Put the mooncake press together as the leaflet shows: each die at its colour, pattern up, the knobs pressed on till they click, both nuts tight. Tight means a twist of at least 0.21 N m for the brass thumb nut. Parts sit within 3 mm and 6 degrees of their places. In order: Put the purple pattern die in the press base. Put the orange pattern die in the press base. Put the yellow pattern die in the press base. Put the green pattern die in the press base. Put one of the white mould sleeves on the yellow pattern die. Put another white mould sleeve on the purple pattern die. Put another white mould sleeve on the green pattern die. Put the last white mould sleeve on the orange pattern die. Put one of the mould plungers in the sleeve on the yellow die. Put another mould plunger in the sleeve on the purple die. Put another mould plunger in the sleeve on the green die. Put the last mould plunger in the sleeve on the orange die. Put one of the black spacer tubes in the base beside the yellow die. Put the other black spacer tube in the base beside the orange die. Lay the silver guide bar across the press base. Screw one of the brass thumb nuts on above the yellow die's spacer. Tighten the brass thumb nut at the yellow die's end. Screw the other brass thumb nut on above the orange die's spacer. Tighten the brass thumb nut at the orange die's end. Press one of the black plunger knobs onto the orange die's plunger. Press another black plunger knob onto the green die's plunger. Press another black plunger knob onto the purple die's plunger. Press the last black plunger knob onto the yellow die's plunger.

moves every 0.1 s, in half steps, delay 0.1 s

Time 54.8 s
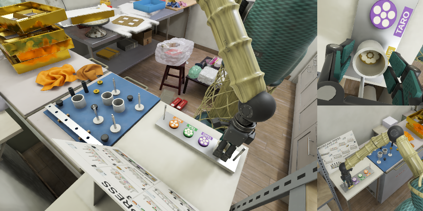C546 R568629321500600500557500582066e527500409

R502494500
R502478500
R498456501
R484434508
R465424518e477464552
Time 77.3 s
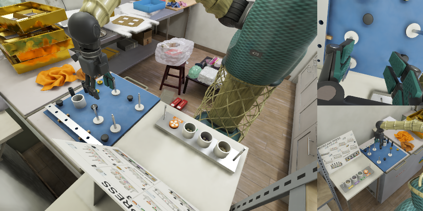C546 R441604370501600500558500582066e486511475

R403530527
R407544526
R411552525
R424552522
R442546517500498502500
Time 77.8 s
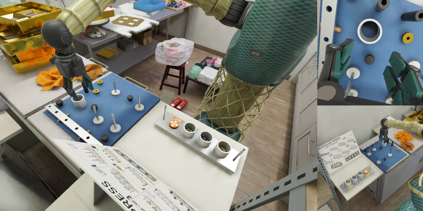C546 R416616378501600500558499582066e483523471

R465530508
R487512501
hold
hold
hold
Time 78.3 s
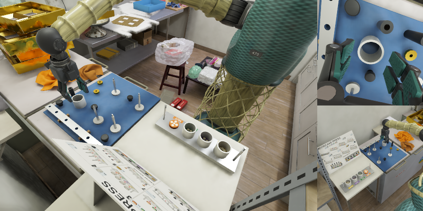C546 R411620379500600500557500582066e482527469

hold
R500526500e496518501
R500550502
R499556504
R500542502
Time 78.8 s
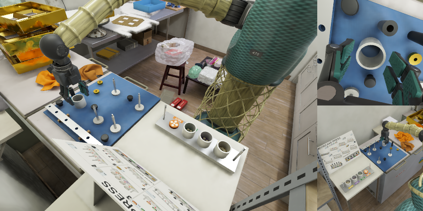C546 R411628379500600500557500582066e481531468

R502520500
hold
hold
hold
hold
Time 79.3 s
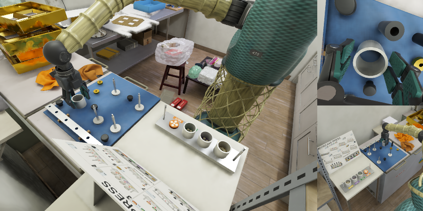C546 R411631379500600500557500582066e481533468

hold
R502498499500500500460
R502498499500500500460
R502498499500500500460
R500500500500500500490
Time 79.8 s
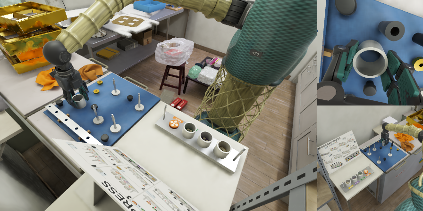C546 R411631379500600500557500582052e481533468

R502488500500500500490
R504466499500500500490
R520442495
R544426488e508452525
R566424483e509448529
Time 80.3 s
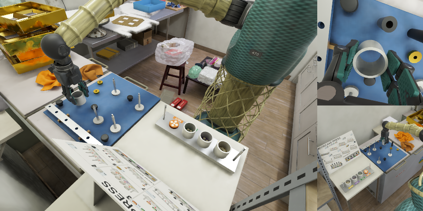C546 R415621378500600500557500582052e482526471

R581430481
R590438479
R592444478
R595452476
R601464476e515462508
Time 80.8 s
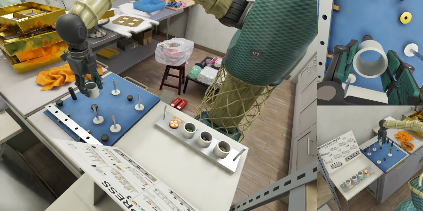C546 R438605373500600499557501582052e486510477

R603476474e513468505
R605486475e515468500
R605488475e516466492
R607488475e516470487
R606486473e516472485
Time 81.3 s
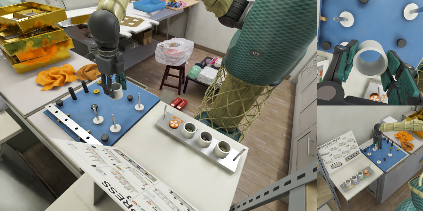C546 R466600366500600500557500582052e490501476

R605488475e517472480
R605488475e520470476
R606488473e521470472
R606490473500502500500e522472470
R608490473e523474467
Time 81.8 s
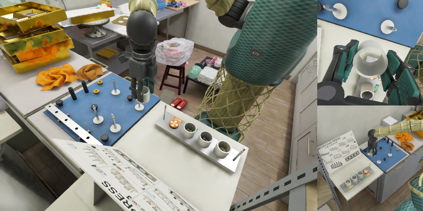C546 R494597359499600500558501582052e496493470

R605494475
R605498477
R594518478
R573548481e512506451
R548578487e500528451
